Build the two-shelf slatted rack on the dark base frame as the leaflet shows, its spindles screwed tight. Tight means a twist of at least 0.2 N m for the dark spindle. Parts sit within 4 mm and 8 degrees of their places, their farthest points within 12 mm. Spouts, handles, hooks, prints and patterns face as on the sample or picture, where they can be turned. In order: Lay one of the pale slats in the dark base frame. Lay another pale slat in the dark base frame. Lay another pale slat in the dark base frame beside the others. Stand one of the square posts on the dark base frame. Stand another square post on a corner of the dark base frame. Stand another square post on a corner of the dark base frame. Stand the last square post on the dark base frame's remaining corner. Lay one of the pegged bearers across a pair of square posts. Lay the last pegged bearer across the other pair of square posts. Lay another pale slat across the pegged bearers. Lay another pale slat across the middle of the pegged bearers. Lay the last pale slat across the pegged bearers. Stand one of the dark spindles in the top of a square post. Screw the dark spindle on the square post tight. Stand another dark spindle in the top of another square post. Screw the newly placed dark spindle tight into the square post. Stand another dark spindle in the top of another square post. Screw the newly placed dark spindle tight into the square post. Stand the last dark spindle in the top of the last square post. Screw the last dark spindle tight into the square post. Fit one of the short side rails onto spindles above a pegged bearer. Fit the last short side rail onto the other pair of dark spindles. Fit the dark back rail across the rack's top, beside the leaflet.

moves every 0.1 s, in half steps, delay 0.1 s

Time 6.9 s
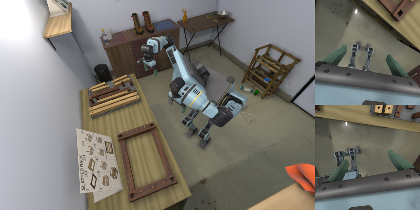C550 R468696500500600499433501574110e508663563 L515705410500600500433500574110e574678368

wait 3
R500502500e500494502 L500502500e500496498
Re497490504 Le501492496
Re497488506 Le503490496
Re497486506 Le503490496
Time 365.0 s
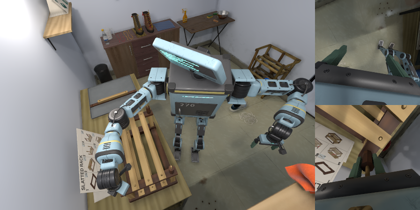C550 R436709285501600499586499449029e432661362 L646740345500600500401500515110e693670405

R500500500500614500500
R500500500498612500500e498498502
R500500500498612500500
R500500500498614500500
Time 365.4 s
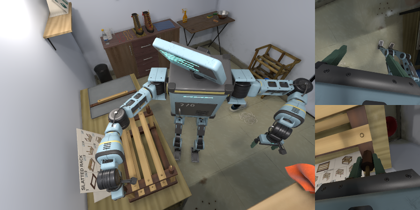C550 R436709285500600500519500402029e432661362 L646740345500600500401500515110e693670405

R500500500498614500500
R500500500498612500500e498496502
R498500500498612500500
R498500500498614498500
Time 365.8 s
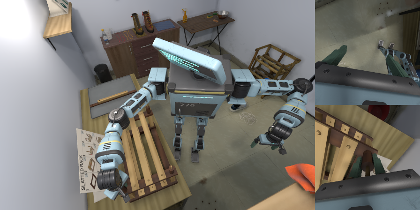C550 R436709285500600500432500427029e432661362 L646740345500600500401500515110e693670405

R498500500498614500500
R500500500500614500500e500498500
R500500500500614500500
R500500500500612500500
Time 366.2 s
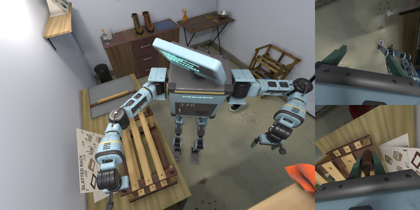C550 R436709285501600500400501493029e432661362 L646740345500600500401500515110e693670405

R500500500498612500500
R500500500498614500500e498496502
R500500500500614500500
R500500500500614500500
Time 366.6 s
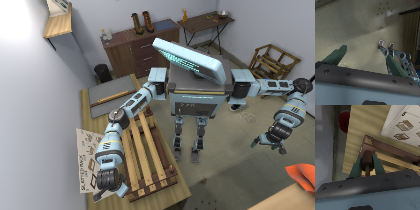C550 R436709285501600500436501577029e433661362 L646739345500600500401500515110e693670405

R500500500500614500500
R500500500500614500500e498498502
R500500500500612500500
R500500500500612500500
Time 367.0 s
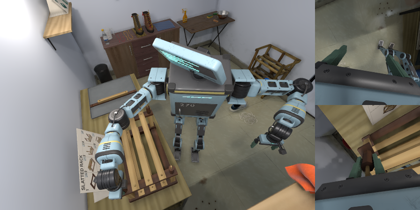C550 R436709285501600500505500600029e432662362 L646740345500600500401500515110e693670405

R500500500500614500500
R500500500500614500500e500498502
R500500500500610500500
R500500500500576500500
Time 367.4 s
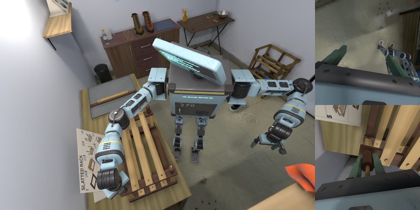C550 R436709285501600499584499555029e432662362 L646740345500600500401500515110e693670405

R500500500500530500500
hold
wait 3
R498502500
hold
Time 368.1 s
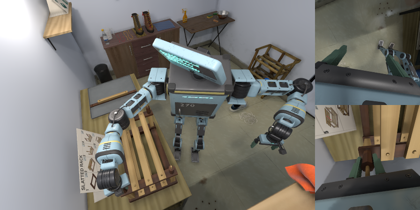C550 R436709285501600499590499543029e432662362 L646740345500600500401500515110e693670405

hold
R500502500500500500510
R500502500500500500509
hold
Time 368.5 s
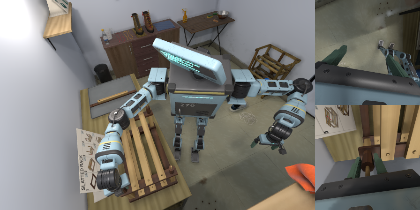C550 R436709285501600500590499543039e432662362 L646740345500600500401500515110e693670405

hold
R500498500500498502500
R500500500500462502500
R500500500500418500500
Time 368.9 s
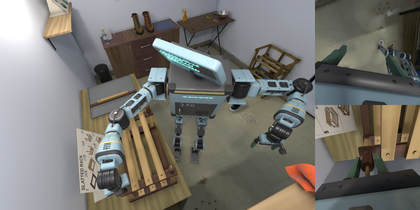C550 R436709285500600499588500547038e432662362 L646740345500600500401500515110e693670405

R500500500502394500500e502496500
R500500500502388500500
R500500500500386500500
R500500500500386500500
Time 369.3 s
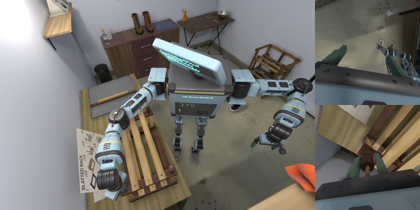C550 R436709285501600500530500595038e432662361 L646740345500600500401500515110e693670405

R500500500500388502500e500494502
R500500500500388502500
R500500500500388500500
R500502500502386500500
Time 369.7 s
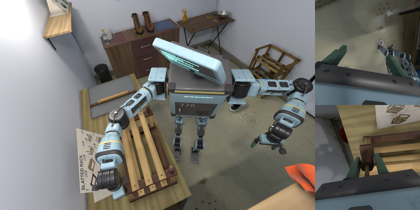C550 R436709285501600499440501580038e432662362 L646740345500600500401500515110e693670405

R500500500502386502500
R500500500500388502500e498494500
R500500500500386500500
R498498502502386500500
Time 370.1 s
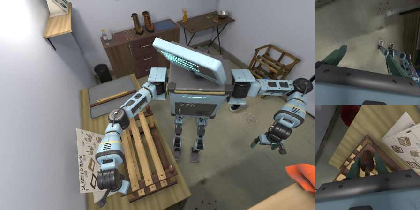C550 R436710285500600499402500518038e432662362 L646740345500600500401500515110e693670405

R500500500502386500500
R502500500500388500500e500496500
R500500500500388502500
R500500500500388502500
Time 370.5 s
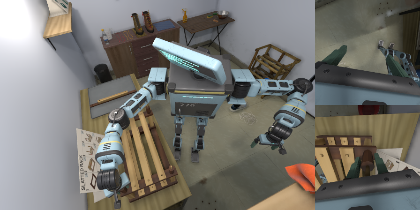C550 R436709285501600500421500438038e432662362 L646739345500600500401500515110e693670405

R500502500500386500500
R500500500500386500500e498496500
R500500500500388502500
R500500500500386502500
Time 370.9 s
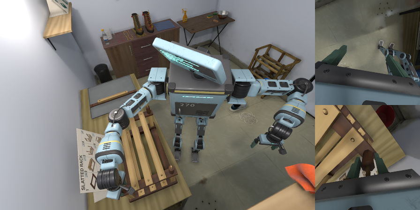C550 R436710285501600500494500400038e432661362 L646740345500600500401500515110e693669405

R500500500502386500500
R500500500502388500500e500496498
R500500498500388500500
R498500500500390502486
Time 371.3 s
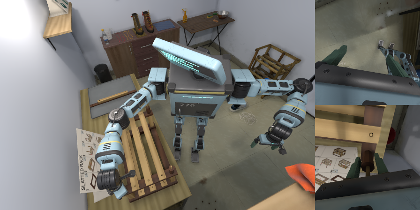C550 R436710285501600500578499437038e432661362 L646740345500600500401500515110e693670405

R500498500500424500500
R500500500500468500500
hold
R500502500500504500500
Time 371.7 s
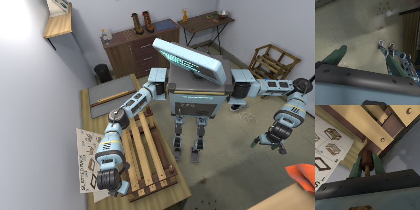C550 R436709285501600500594499467029e432661362 L646740345500600500401500515110e693670405

R500502500500538500494
R500502500500580500500e500496502
R500502500498602500500
R500502500498606500500
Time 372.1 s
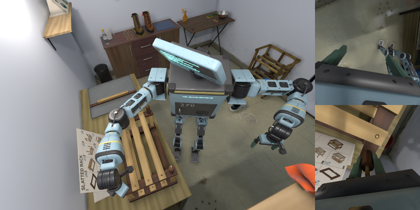C550 R436709285500600500575500434029e432661362 L646740345500600500401500515110e693670405

R500502500498608500500
R500502500498608500500e500498500
R500502500498608500500
R500502500498610500500
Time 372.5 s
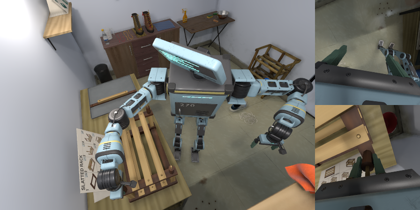C550 R436709285500600500504500400029e432661362 L646739345500600500401500515110e693670405

R500502500498610500500
R498502500498608500500e498498500
R498502498498608498500
R498502498498608500500
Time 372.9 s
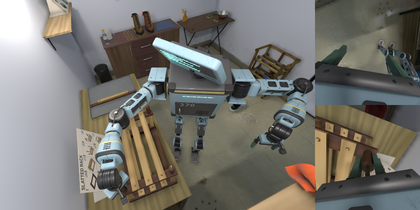C550 R436709285501600500430500428029e432661362 L646740345500600500401500515110e693669405

R500502498500608500500
R500502500498608500500e496498501
R498502500498608500500
R498502500498608500500
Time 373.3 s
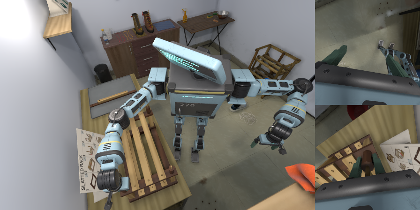C550 R436709285501600500400501501029e433661362 L646740345500600500401500515110e693669405

R498502500500608500500
R498502500500608500500e498498502
R500502500500608500500
R500502500500608500500
